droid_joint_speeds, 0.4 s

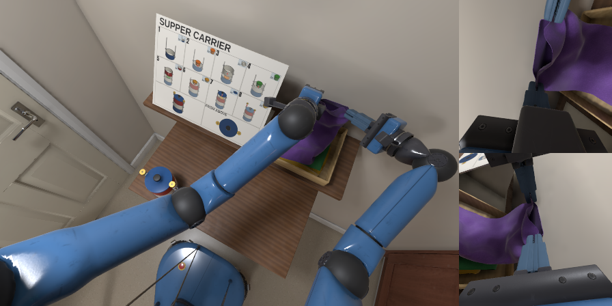R joints 16 49 62 67 -84 53, 773 -202 502, 48 81 -32, 55 0 83, 2. L joints -29 47 76 -22 -70 -65, 770 -80 507, 84 -6 -55, -55 -1 -84, 2. Torso joints 841. Base. Camera 293 -51 1037, 36 17 -92, 47 -88 2

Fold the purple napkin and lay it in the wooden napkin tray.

[-0.01, 0.09, 0.00, -0.01, 0.01, 0.06, 0.97, 0.02, 0.10, -0.02, 0.01, -0.04, -0.04, 0.97, 0.000, 0.000, 0.000, 0.000]
